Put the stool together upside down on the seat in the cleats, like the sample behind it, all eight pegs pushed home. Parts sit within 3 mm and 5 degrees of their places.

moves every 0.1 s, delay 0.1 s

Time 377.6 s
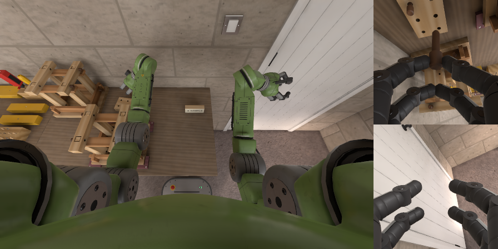C564 R610619352588543522497550413030t518477647i518523646m482523647r482477646e551621267 L420644378434574516461484409010t519513646i518487646m482494643r482505643e456611293 E500563

L538452480489510506500
L539458471488511507500
L540468461487512508500
L539479454486513508500
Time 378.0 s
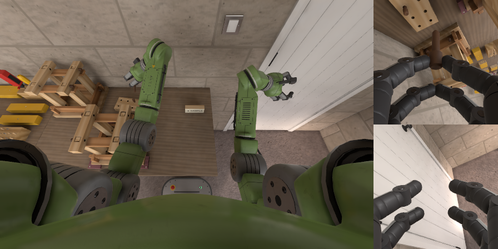C564 R611619352588543522497550413030t518477647i518523646m482523647r482477646e551621267 L436625369430569515450466421010t519513646i518487646m482494643r482505643e463607287 E500563

Re500501501 L537493450484514509500e510499465
L533506451482516510500
L524521459480518512500
L516532470479519512500
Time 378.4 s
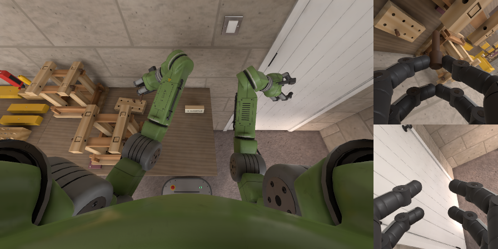C563 R611619352588543522497550413030t518477647i518523646m482523647r482477646e551622268 L451624350424563517440443444010t519513646i518487646m482494643r482505643e465611272 E500563

L509541480479519512500
L504545486479519512500
L501548489479519512500
L501549491480520512500
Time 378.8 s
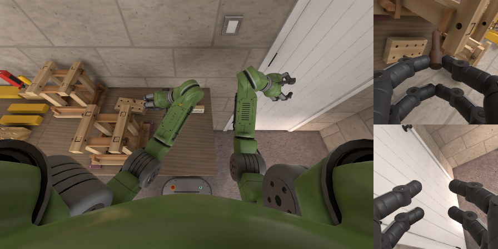C563 R611619353588543522497550413030t518477647i518523646m482523647r482477646e551622268 L454641342419555521442421482010t519513646i518487646m482494643r482505643e464620264 E500563

L500549492480520511500
L500549491480520511500
L500549491480520511500
L500550492480520512500
